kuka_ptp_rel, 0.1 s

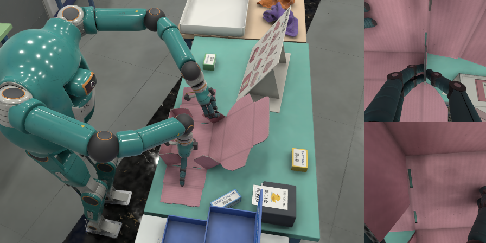R joints 90 36 -89 70 91 -70 -38, 546 -105 -3, 0 1 -100, -2 100 1, 126, tips 0 -102 125, 12 102 129, -12 102 129. L joints 90 40 -81 78 67 -67 -28, 628 104 70, 39 0 -92, 0 100 0, 0, tips 0 8 145, 12 -7 146, -12 -6 145. Torso joints 466. Base. Camera 750 -878 1139, -17 64 -75, 98 19 -6

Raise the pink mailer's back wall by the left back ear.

L: PTP_REL {A1 -0.48, A2 1.14, A3 -0.32, A4 3.48, A5 -2.24, A6 -0.06, A7 2.93}
